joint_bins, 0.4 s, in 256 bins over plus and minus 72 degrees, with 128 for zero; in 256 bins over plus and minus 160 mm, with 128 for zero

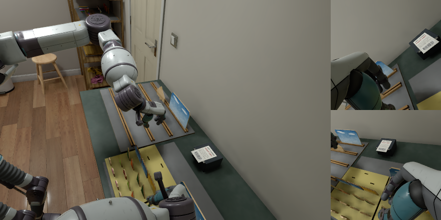R joints 133 49 -132 80 -33 55 172, 747 -278 229, -53 39 -76, 82 45 -34, 19, tips 21 38 153, 30 78 154, 6 78 154. L joints 123 29 -110 104 55 -94 98, 757 105 221, -2 27 -96, -90 -41 -10, 37, tips 21 -26 154, 30 -83 155, 6 -84 155. Torso joints 482. Base. Camera 685 -618 881, 13 77 -62, 99 -10 9

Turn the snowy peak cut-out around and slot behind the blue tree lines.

127 128 128 128 128 128 128 41 128 128 128 128 128 128 128 128 128 130 145 123 128 122 139 112 44 128 123 127 128 131 126 128 131 127 129 128 128 128
